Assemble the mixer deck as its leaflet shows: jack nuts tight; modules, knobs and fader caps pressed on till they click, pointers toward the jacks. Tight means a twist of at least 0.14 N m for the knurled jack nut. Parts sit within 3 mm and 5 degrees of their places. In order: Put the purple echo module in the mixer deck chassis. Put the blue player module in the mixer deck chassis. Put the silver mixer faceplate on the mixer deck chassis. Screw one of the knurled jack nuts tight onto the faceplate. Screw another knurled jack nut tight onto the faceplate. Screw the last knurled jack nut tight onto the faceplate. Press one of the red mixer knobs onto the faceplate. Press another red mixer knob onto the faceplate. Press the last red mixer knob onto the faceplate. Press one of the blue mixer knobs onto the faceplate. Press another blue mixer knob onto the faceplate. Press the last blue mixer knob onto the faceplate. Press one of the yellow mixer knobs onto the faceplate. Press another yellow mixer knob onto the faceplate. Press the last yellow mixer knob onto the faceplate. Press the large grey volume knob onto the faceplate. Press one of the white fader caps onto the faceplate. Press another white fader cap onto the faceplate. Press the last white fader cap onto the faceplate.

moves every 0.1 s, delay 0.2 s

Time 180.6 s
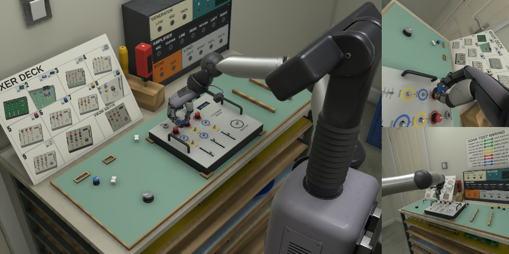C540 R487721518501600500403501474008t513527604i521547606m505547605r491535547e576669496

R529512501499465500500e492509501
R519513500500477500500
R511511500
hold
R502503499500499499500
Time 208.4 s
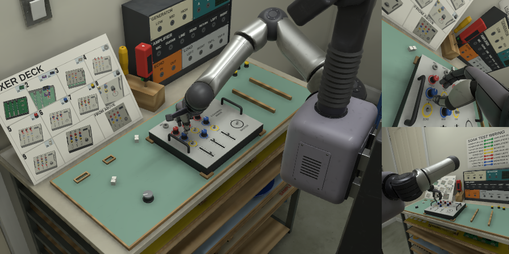C540 R487724515500600500468500595025t513520604i520558605m505558605r492534555e549653539

R500506501500526500500
R499511500500529500500i500501500
R499514500501524500500e483514492
R500514499501514500500e488514495
R501514499e493511498
R501511499
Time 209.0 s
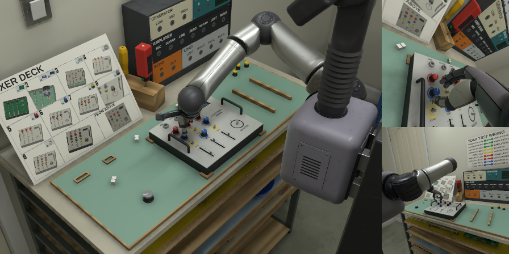C540 R487727516500600500494500600027t512519604i520559605m505559605r492534555e543655536

R500508499500501500500
R500504499
hold
hold
hold
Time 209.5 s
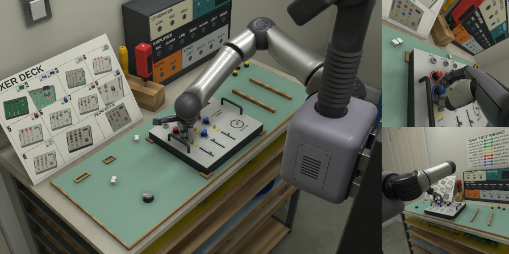C540 R487732516500600500500500600027t512519604i520559605m505559605r492534555e541659536

Rt500504500i500495500m500496500
Rt500505500
Ri500494500m500496500
Rt500504500i500494500m500496500
Rt500503500i500494500m500496500
Rt500503500i500494500m500496500
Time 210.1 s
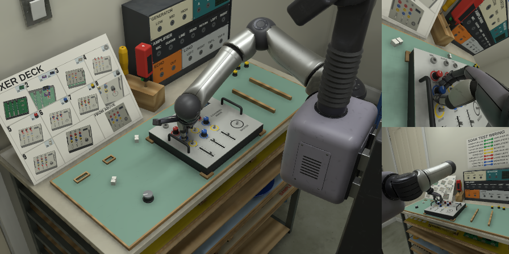C540 R487732516500600500500500600019t513524604i520554606m505556605r492534555e541659536

Rt500504500i500494499m500496500
Rt500502500i500499499m500496500
R500499499500505500500t500501500i499497499m501500500
R500498499500515500500t502516494i498490497m500493497r500500499
R500497499500525500500t504530485i496483493m499487492r500500498
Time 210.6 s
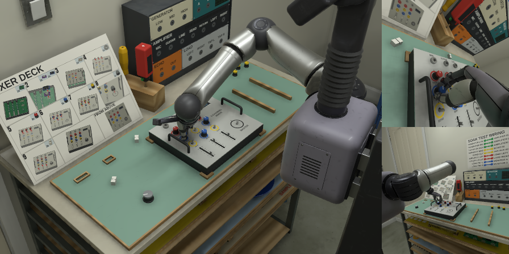C540 R487732516500600500500500600010t513526605i521549606m505551605r492534555e541659536

R500497499500531500500t505535481i496481491m498483491r500500497
R501497499500528500500t506537478i496479489m499482489e488497488
R502496498500519500500t509538476i498478488m497481488r500500498
R502496498500501500500i496481490m496480488r500500498
R502496498500480500500t511538476i496483491r500500498
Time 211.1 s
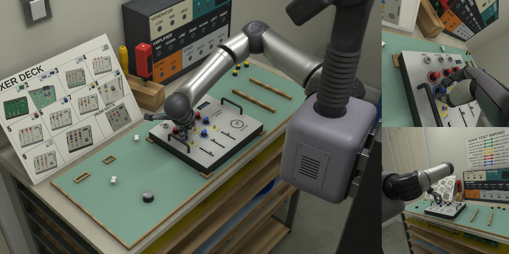C540 R487732516500600500530500595007t509529604i519546605m508550605r492534552e537660533

R502496498500463501500e516488511
R501496499500454501500t511538476r500500498e522488515
R502496499500459500500e522489515
R501496499500473500500t508538476i496480490m499481489r500501498e515493510
R500496499500492500500
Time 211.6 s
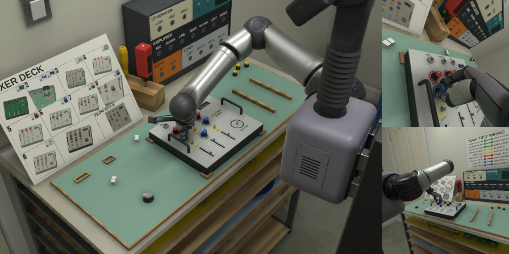C540 R487732516500600500506500600006t512529604i520546605m505550604r492534550e540656534

R500496499500510500500
R500496499500517500500t504537476i496479489m500483490r499501499
hold
hold
R501497499
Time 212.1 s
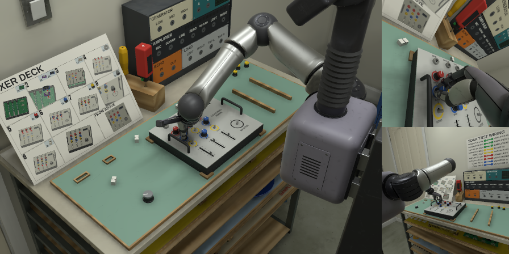C540 R487732516500600500494500600006t514529604i519546605m504549604r492535548e542655535

hold
hold
R501496499500511500500
R501495499500522500500e492506495
R501495499500531500500
R501496499500532500500t506537477i495481490m499481488r500501500
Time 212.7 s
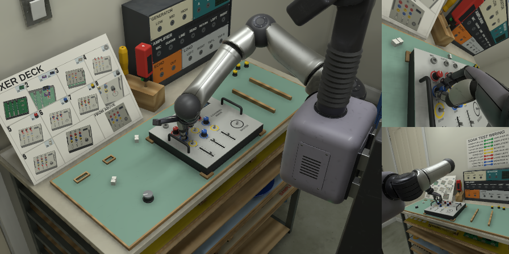C540 R487732516500600500501500600006t513529604i520546605m505549605r491536547e540655534

R501498499500523500500e491502492
R500500499500510500500t505532481i495482491m499482489
R501500499500489500500t504531482e502489498
R501499499500471500500t503525487i496486493m499485491
R501499499500458500500
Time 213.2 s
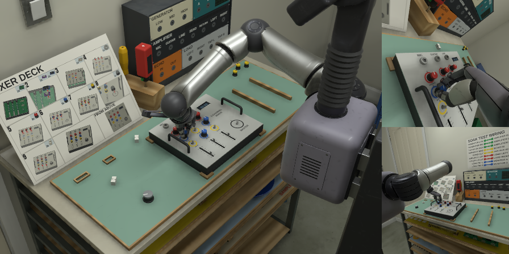C540 R487731516500600500536500593005t513530603i521546605m506550605r491536547e536657531

R501499499500455500500t504528486m497484491e521486513
R501499499500466500500t507532483i495486493m495481489
R501499499500482500500t508535479i494485492m495479487
R501500499500502500500t509536478i496481491m498479487
R501499499500516500500i498479489m499481488
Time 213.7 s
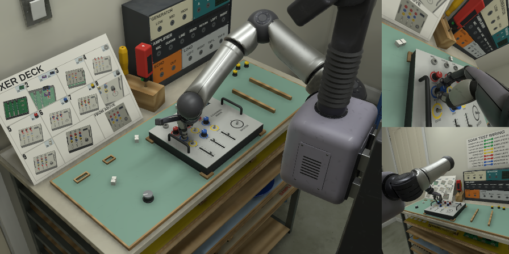C540 R487731516500600500493500600005t511530603i521544604m507551605r491536547e542652534

R501499499500517500500t505536478
hold
hold
hold
hold
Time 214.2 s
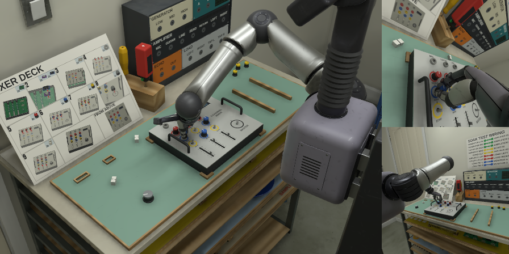C540 R487731516500600500498500600005t515530603i520547605m505549605r491536547e541652533

Rt502530484i496483492m499484491
R500498499t501524489i497486494m499487493
Rt500520492i497489495m500489494
Rt500517493i496490496m501490495
R500500499t500514495i497492497m500492496
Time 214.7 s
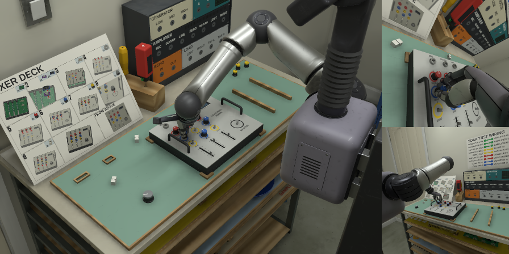C540 R487731516500600500499500600005t514530603i521546605m504549605r491536547e541652533

Rt500510497i499495498m500494497
R501501499t499509497m500495497
Rt499509497
Ri499496499
Rt500508498m500495498
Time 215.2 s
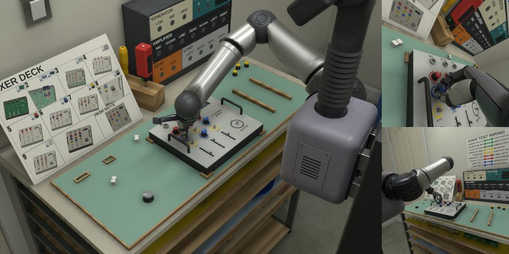C540 R487731516500600500499500600007t513528604i521547605m505550605r491536547e540652533

hold
hold
Rt500504499i499498499m500497499
Rt500500499i500501500m500500499
Rt500499500i500502500m500501500
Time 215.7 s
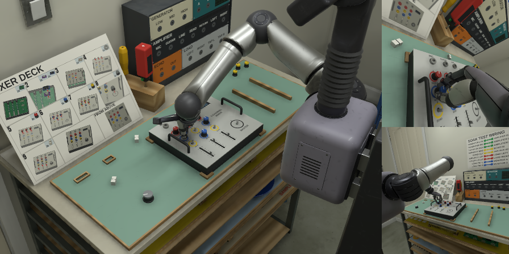C540 R487731516500600500499500600008t512528604i521547606m505550605r491536547e540652533

Rt500498500i500503500m500503500
R500499499t500496500i500504500m500504500
Rt500492500i500512500m500508500r500499502
Rt500494500i500510499m500506500r500499504
Ri499507500r500499504
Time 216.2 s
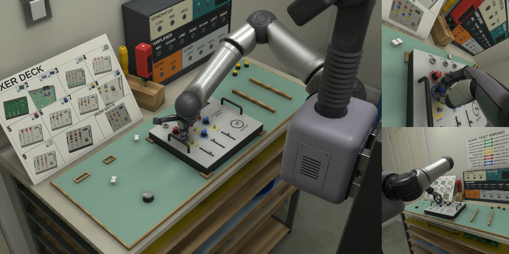C540 R488731516500600500499500600014t512525604i521550606m505553605r491536547e540652533

Ri499502500m500501501r500499505
hold
Rr501499503
Rr501499502
hold
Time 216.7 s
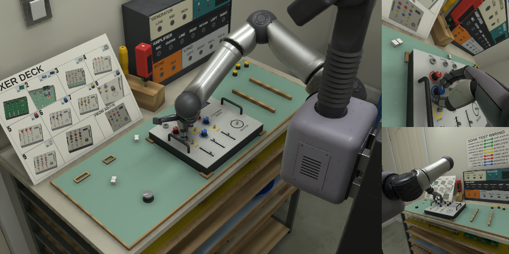C540 R487731516500600500499500600028t512519604i520560605m505559605r491535553e540652533

Rr500500501
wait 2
Rt500504501i500495500m500494500
R500500499500501500500
Rt500504500i500495500m500494500
Rt500506500i500494500m500494500
Rt500506500i500495500m500494500
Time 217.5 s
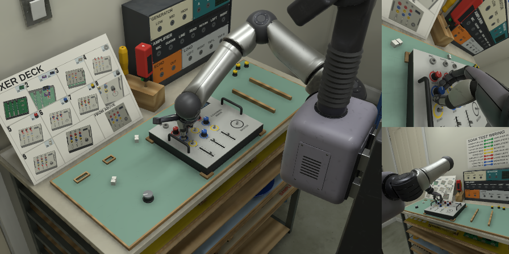C540 R487731516500600500500500600020t512522605i520556605m505554606r492534556e540652533

Rt500505500i500494500m500494500
Rt500501500i500494500m500499500
Ri500494500m500500499
R500498499t500507498i499498499m500495498
R500496499t501514496i499496498m500491497r500500498
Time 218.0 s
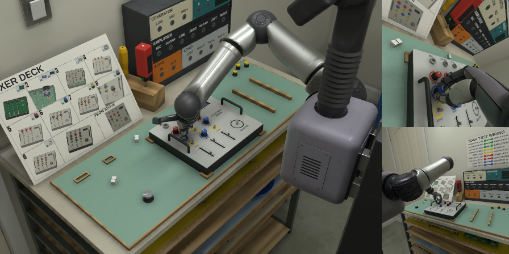C540 R487731516500600500500500600011t512526605i520549606m505550607r492534556e540652533

R501495498t502517494i498494497m500490496
Rr500500497
hold
R500499499t501516495i499493497r500500498
Rr500500498
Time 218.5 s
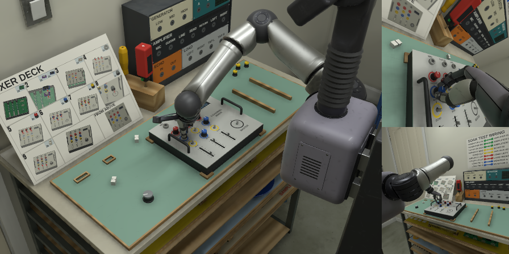C540 R488730516500600500500500600008t513528605i520549606m506549606r492534553e541651533

Rt501517494m499490495r500500498
Rr500500498
Rt501518494r500500498
R500500499500498500500m498489495r500500498
R499500499501491498500t502519493i498493497r500501498e502502502
R499501499501485496500m499489494
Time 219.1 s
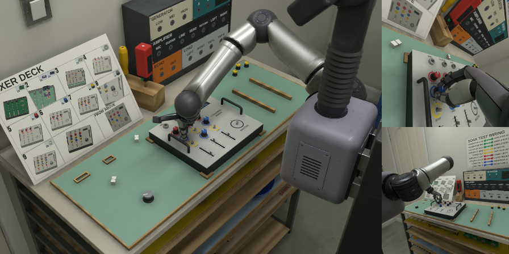C540 R488730516500600500500500600008t513528605i520548605m506549606r492534550e541651533

R499501499501486496500i498492497
R500502499t501519493r500501499
R500501499501496499500
Rt501520492m499488494
hold
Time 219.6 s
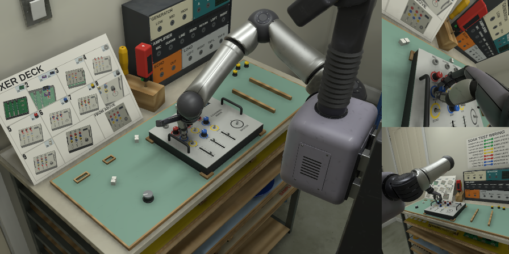C540 R487730516504600501486500599008t514528605i520548605m506549606r492535547e541652533

hold
R500500499500499500500
R500501499500497500500
R500505499
R500508499
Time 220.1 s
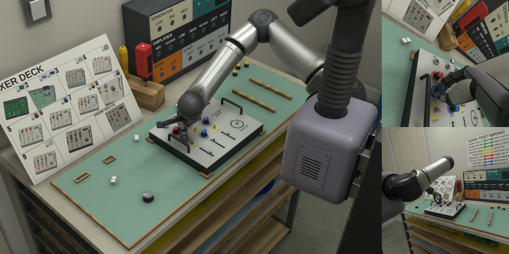C540 R487731516504600502485499599007t514528604i520548605m506549606r492536547e541651533

R500512499
R500515499
R500515499
R500512499
R500504499
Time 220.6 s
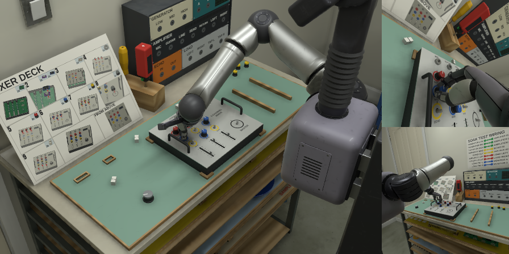C540 R487732516503600502482498598007t514529604i520548605m505549605r492536547e541652533

R500496499
R500495499e503498502
Re503500503
Rt501517494m499490496
Rt501519493i498492497m499489495
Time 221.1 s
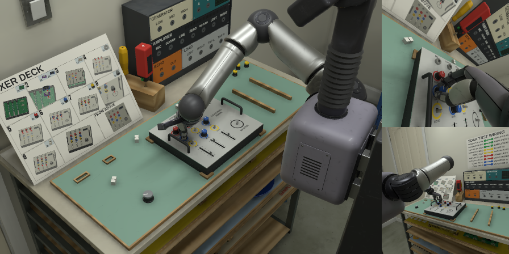C540 R487732516504600502482499598007t514529604i520548605m506549606r492536547e541652533

Rt501520492i498491496m499488494
hold
Rt501511497i499495499m500494498
R501499499t501500500i500501500m501500500
R501494500500500501500t500499500i500502500m500502500
R502486502499500503500t500498500i500503500m500503500
R508476514498499504500t500497500i500503500m500504500
R517471531498496504500t500493499i500507500m500508499r500499502
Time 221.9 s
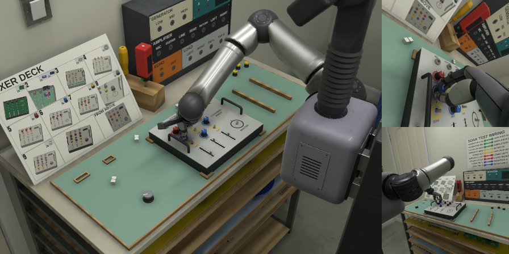C540 R487732516504600502482499598011t514526605i520550605m505550606r492536547e542652534

R527474550499493502500t499488499i500512500m500512499r500499504e560490530
R534483563500491501500t499491500m500509499r500498505e572498533
R537492570500491500500t499496500r500499505e576508530
R538497573500491500500r500500504e578514524
R539499574500491499500r500500503e578520518
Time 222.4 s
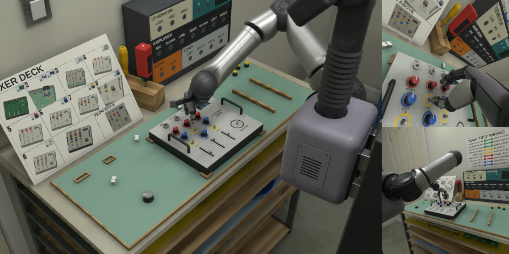C540 R493723527500600500478500597031t513517604i520560605m505561605r492535550e559647542

R539499574500490500500
R539500574501490500500
R539500574501490500500
R539500574501490500500
R539500575501491500500
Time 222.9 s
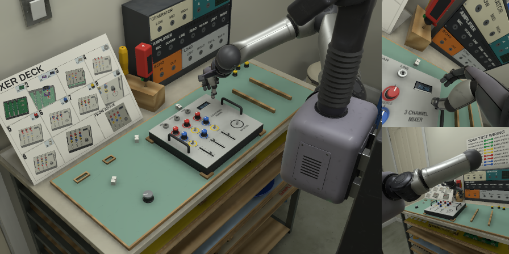C540 R510721560500600499463501593036t513515604i520563605m505564605r492534555e591655550

R539500575501491500500
R538500575501490500500
R538500575501490499500
R538502575500490500500
R539506574500490500500
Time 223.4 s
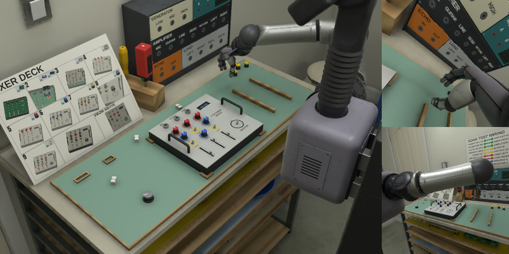C540 R526722591500600499451500587036t513515604i520563605m505564605r492534555e609665548

R539512574501490500500e480499507
R535519567502491500500
R528527556502493500500
R519529540502495500500
R510526523
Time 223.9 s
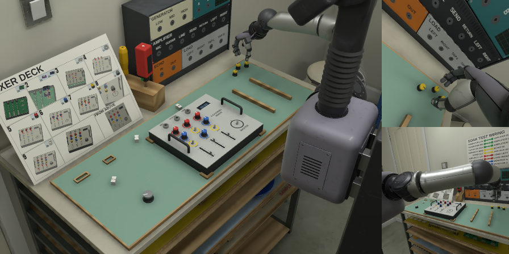C540 R541726621500600498440501580036t513515604i520563605m505564605r492534555e605666549

R504518510
R501509502501499500500
hold
hold
R500499499
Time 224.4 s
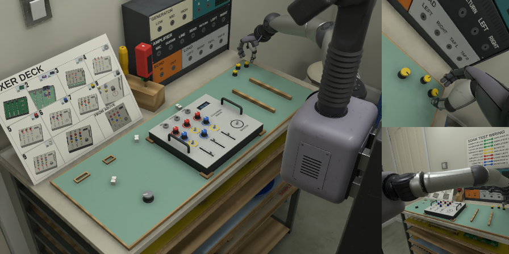C540 R547735632500600500436500577036t513515604i520563605m505564605r492534555e595670551

hold
hold
R500496498500506500500
R500493498500512500500
R500493498500518500500
R500495498500522500500
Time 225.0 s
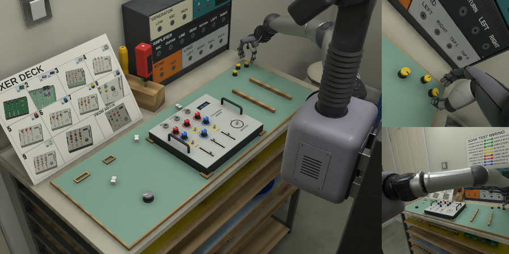C540 R547735632500600500438500578036t513515604i520563605m505564605r492534555e595670551

R500498498500523500500
R500499499501524500500
R500502499501520500500
R500503499501515500500
R500503499
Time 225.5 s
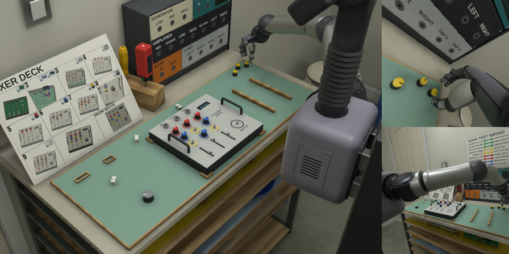C540 R547734632500600500464500593036t513515604i520563605m505564605r492534555e595665551

R500502499500504500500
hold
hold
hold
hold
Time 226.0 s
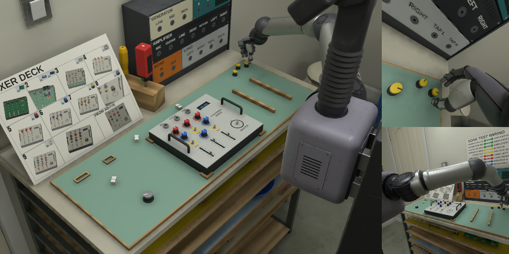C540 R547735632500600500474500596036t513515604i520563605m505564605r492534555e592663551

hold
R499499498
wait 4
R500506498t500505500i500495500m500495500
R500513498
R500515498i500495500m500495500e497510502
R499511499t500504500i500495500m500495500
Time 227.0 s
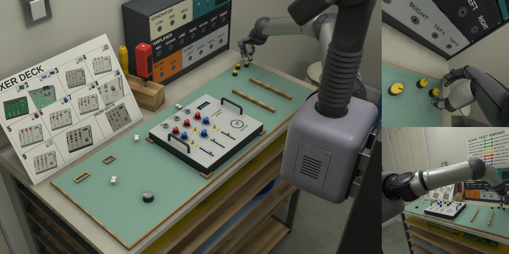C540 R546736631500600500474500596034t513516604i520562605m505563605r492534555e592663551

R500506499i500495500m500495500
Rt500504500i500495500m500495500
Rt500504500i500495500m500495500
Rt500504500i500494500m500495500
Rt500504500i500494500m500495500
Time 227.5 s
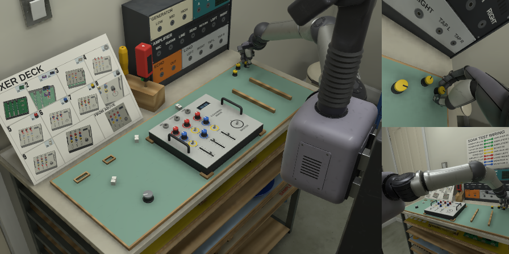C540 R546740631500600500474500596019t513522604i520554605m505554605r492534555e591666552

Rt500504500i500494500m500495500
Rt500501500i500498500m500499500
Rt500506498i499498498m500498498
Rt501511497i499496498m500496498r500500498
Rt501512496i499495498m500495498
